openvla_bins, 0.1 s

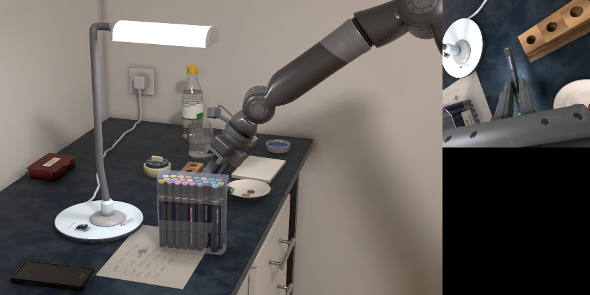R -39 76 1641, -55 76 33, 45 -7 89, 12. Camera 710, 1 -94 -35

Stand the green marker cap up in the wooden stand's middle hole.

128 120 129 108 143 140 0
